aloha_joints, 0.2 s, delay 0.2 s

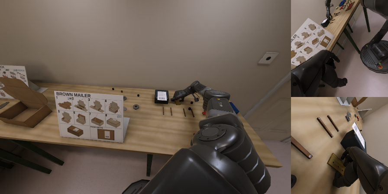R joints 38 68 -54 28 138 -67 -121, 375 -685 -3, 21 -16 -96, 63 78 0, 29, tips 16 17 107, 16 77 107, 6 44 74, -10 40 66, -22 39 59. L joints -7 57 12 124 93 -88 -51, 281 294 123, -1 0 -100, -18 98 0, 40, tips 15 -9 124, 15 -85 125, 7 -43 74, -10 -40 66, -21 -39 59. Torso joints 368. Base. Head -39 41. Camera 57 -55 618, 58 -48 -66, -63 -77 0
[-0.122, 0.992, 0.203, 2.168, 1.626, -1.534, -0.889, 0.41, 0.015, -0.009, 0.124, 0.015, -0.085, 0.125, 0.007, -0.043, 0.074, -0.010, -0.040, 0.066, -0.021, -0.039, 0.059, 0.667, 1.192, -0.947, 0.482, 2.401, -1.166, -2.104, 0.30, 0.016, 0.017, 0.107, 0.016, 0.077, 0.107, 0.006, 0.044, 0.074, -0.010, 0.040, 0.066, -0.022, 0.039, 0.059, 0.368, 0.000, 0.000, 0.000, -0.685, 0.717]

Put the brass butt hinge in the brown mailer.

[-0.121, 0.992, 0.202, 2.169, 1.626, -1.534, -0.889, 0.42, 0.015, -0.009, 0.124, 0.015, -0.085, 0.125, 0.007, -0.043, 0.074, -0.010, -0.040, 0.066, -0.021, -0.040, 0.059, 0.667, 1.190, -0.949, 0.480, 2.398, -1.165, -2.105, 0.22, 0.017, 0.022, 0.107, 0.017, 0.072, 0.108, 0.007, 0.044, 0.074, -0.010, 0.040, 0.066, -0.021, 0.039, 0.060, 0.368, 0.000, 0.000, 0.000, -0.684, 0.717]
